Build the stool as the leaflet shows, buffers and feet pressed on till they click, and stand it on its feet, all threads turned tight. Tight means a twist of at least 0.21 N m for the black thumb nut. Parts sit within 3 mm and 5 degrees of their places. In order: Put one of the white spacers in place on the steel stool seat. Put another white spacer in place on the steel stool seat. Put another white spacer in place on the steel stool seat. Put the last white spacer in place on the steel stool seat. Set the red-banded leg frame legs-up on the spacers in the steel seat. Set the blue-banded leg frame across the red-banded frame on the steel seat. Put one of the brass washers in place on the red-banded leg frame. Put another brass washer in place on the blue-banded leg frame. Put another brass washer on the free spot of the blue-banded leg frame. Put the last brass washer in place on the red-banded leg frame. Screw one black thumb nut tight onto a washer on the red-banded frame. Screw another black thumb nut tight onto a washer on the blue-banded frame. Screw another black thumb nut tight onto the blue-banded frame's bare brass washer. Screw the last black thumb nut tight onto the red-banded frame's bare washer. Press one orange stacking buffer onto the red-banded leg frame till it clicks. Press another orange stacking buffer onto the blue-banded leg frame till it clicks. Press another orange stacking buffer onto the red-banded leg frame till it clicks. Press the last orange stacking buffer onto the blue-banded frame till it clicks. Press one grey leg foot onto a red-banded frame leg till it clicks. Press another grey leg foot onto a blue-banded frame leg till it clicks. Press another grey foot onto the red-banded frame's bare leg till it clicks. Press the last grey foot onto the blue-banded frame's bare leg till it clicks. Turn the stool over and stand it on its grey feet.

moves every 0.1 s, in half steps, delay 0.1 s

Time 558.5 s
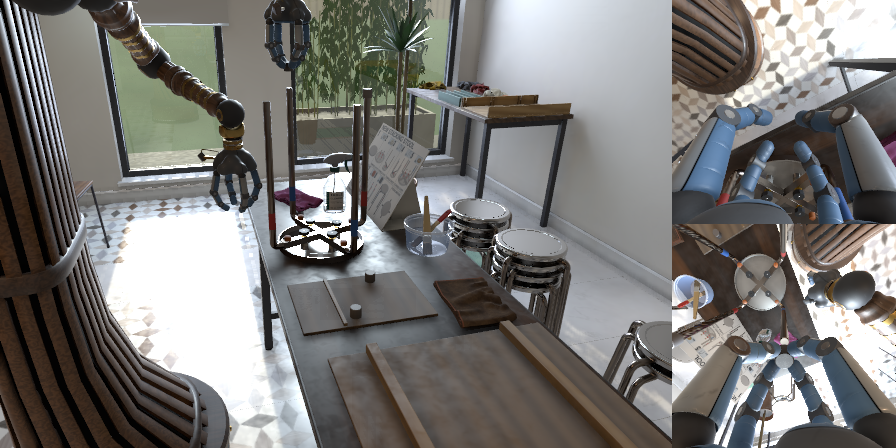C524 R469543635499600499442500582021t500480677i521499678m500521678r480499678e481482530 L427648619500600500449500586051t500536679i536500678m501464679r464500679e352547683

hold
R501498494
hold
R499498498502500499500
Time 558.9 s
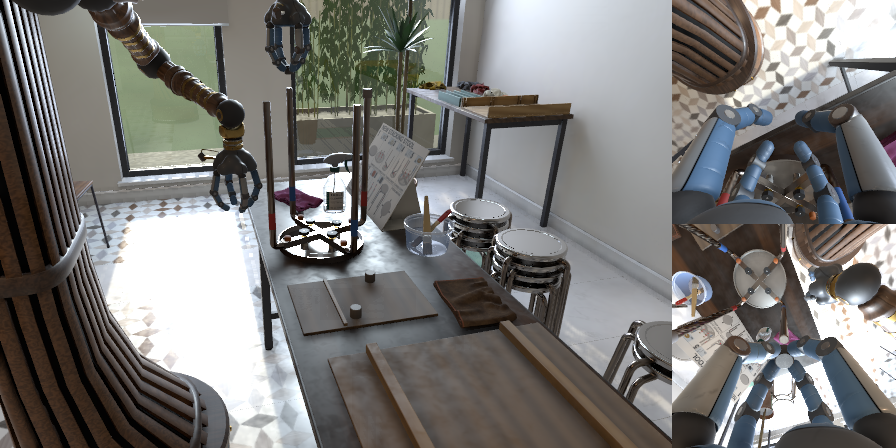C524 R469545636499600500442500582021t500480677i521499678m500521678r480499678e480483532 L427648618500600500449500586051t500536679i536500678m501464679r464500679e352547683

hold
R498508497
R499522496
R499532496
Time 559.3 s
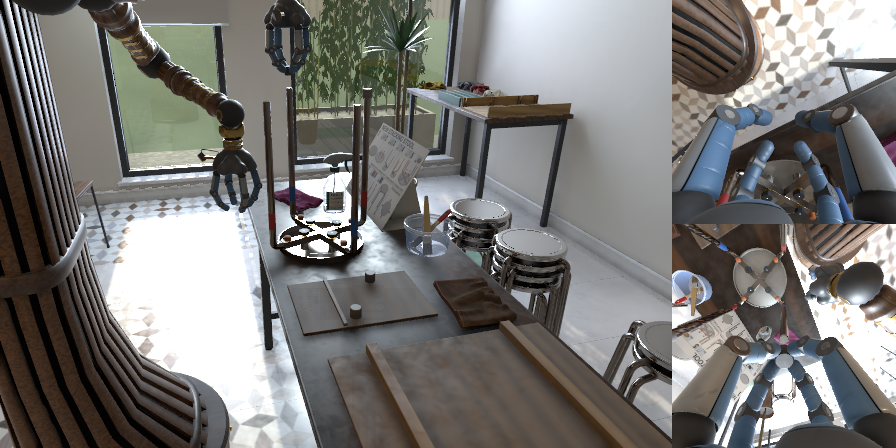C524 R469546636500600500442500582021t500480677i521499678m500521678r480499678e480483532 L427648619500600500449500586051t500536679i536500678m501464679r464500679e352547683

R499536496
R499532496
R498522497
R498516497
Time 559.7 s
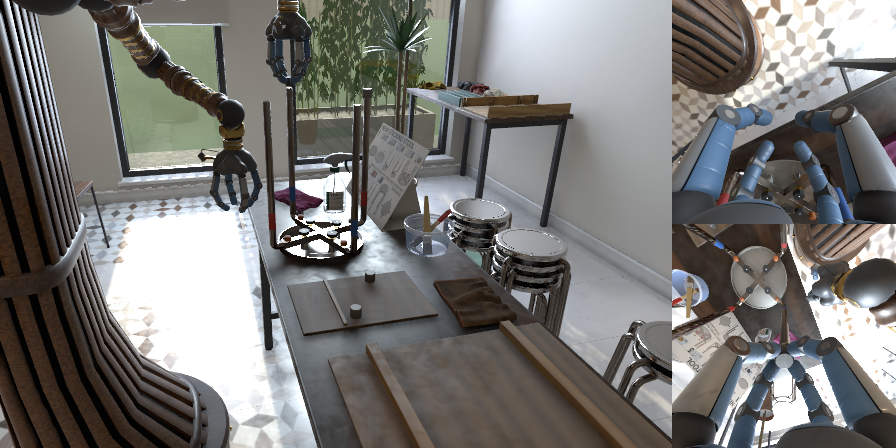C524 R470554636500600500442500582021t500480677i521499678m500521678r480499678e481488532 L427648619500600500449500586051t500536679i536500678m501464679r464500679e352547683

R498514497
R498512497
hold
hold
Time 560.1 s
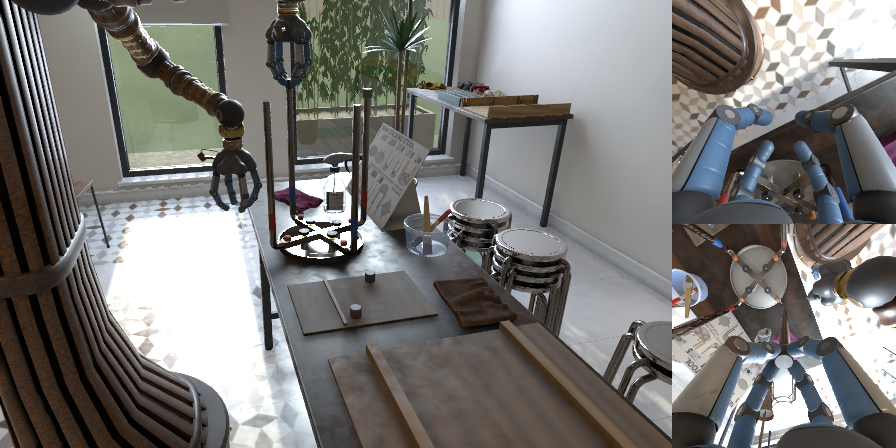C524 R469555636500600501442499582021t500480677i520500677m500521677r479499678e481489532 L427648618500600500449500586051t500536679i536500678m501464679r464500679e352547683

R498506497e496498508
R496500495
hold
R498500497
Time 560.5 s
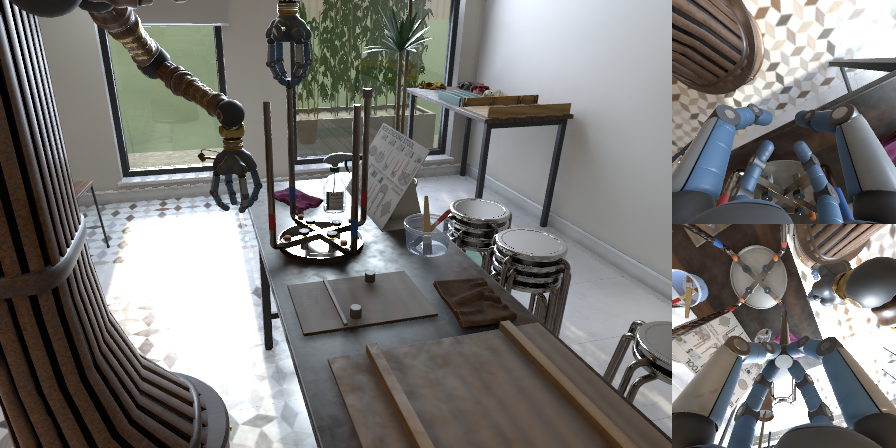C524 R469555636500600500442500582021t500480677i520500677m500521677r479499678e481488532 L427648619500600500449500586051t500536679i536500678m501464679r464500679e352548684

Rt500515492i477500487r523501487
hold
hold
R498504497
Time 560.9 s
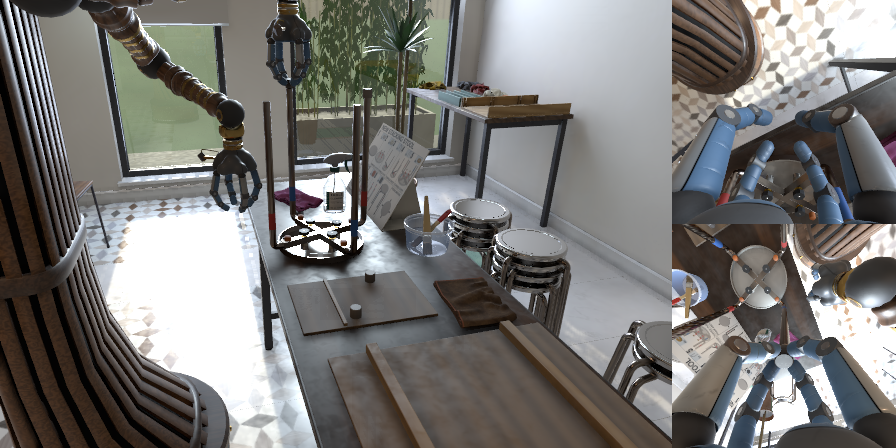C524 R469555636500600501442500582021t500480678i520499677m500521677r479500678e481488532 L427648619500600500449500586051t500536679i536500678m501464679r464500679e352548684

hold
hold
hold
R496502495
R498500497
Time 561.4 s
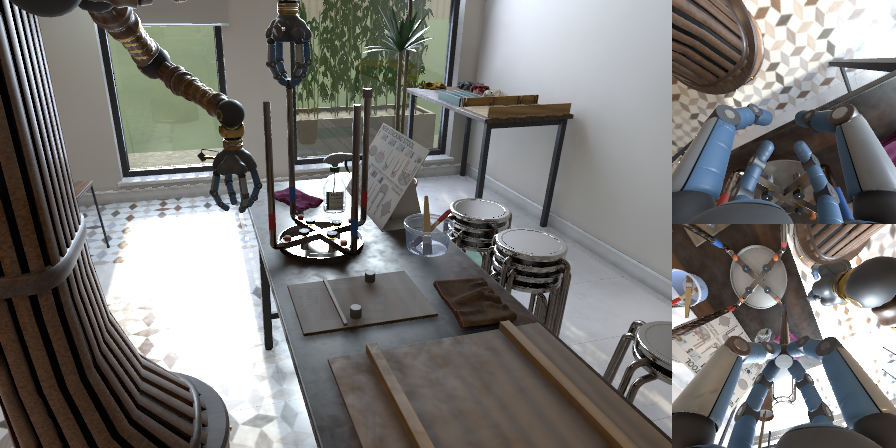C524 R469555636500600501442500582021t500480678i520499677m500521677r479500678e481488532 L427648619500600500449500586051t500536679i536500678m501464679r464500679e352548684

hold
R499498498
hold
hold
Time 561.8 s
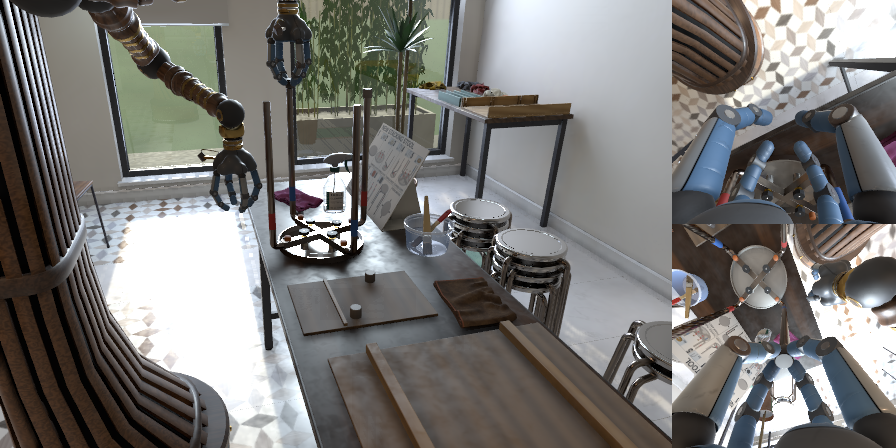C524 R469555637500600500442500582021t500480678i520499678m501521677r479500678e481488532 L427648619500600500449500586051t500536679i536500678m501464679r464500679e352548684

R500496493
R500498493
R498502494
R498504497
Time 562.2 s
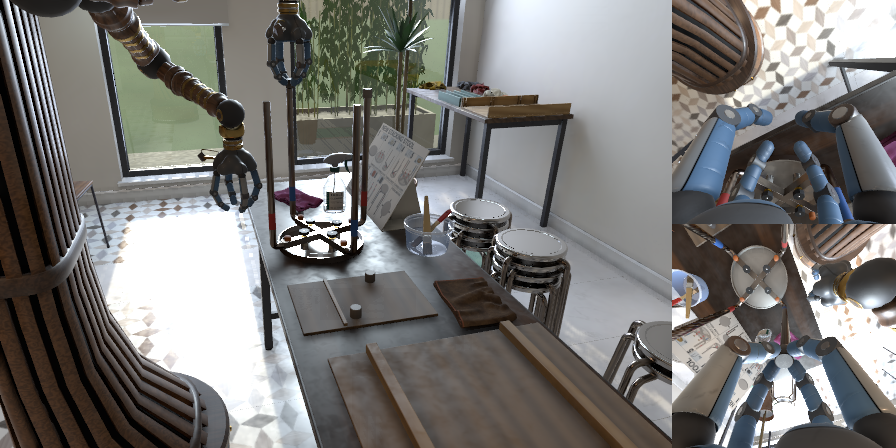C524 R470555636500600501442499582021t500480678i520499678m501521677r479500678e481489531 L427648619500600500449500586051t500536679i536500678m501464679r464500679e352548684

R498506497m499476485r522499487
R496506498
R495504496
R493500497
R493502497
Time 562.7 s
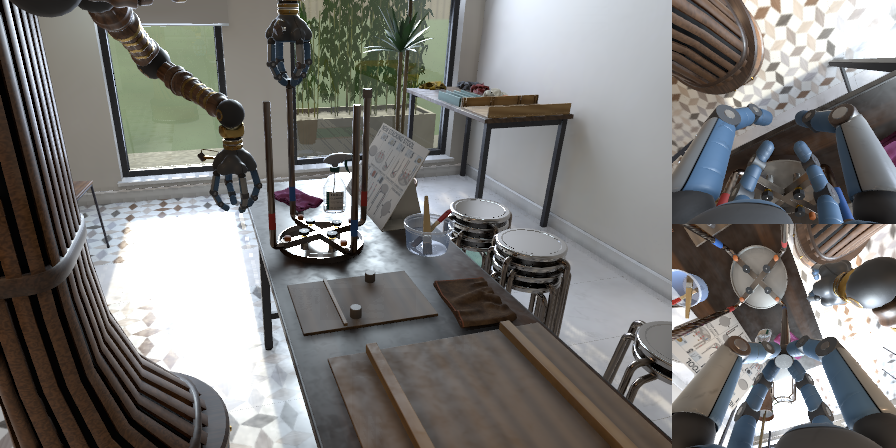C524 R470555636500600501442500582021t500480678i520499677m500521677r479499678e481489532 L427648619500600500449500586051t500536679i536500678m501464679r464500679e352548684

R495500496
R493498497
R493500500
R497498500
